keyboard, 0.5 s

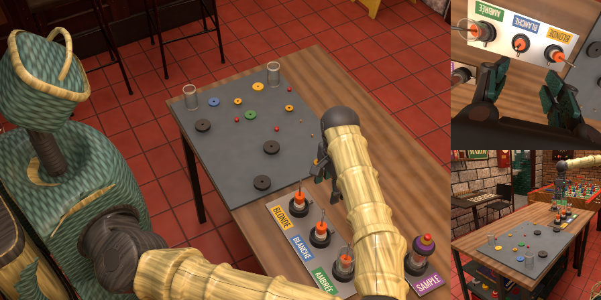R 197 1074 780, 0 100 -1, -43 1 90, 63. Base. Camera 2124, -6 76 65, 100 7 0

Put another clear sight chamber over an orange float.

> a22 f4 w120
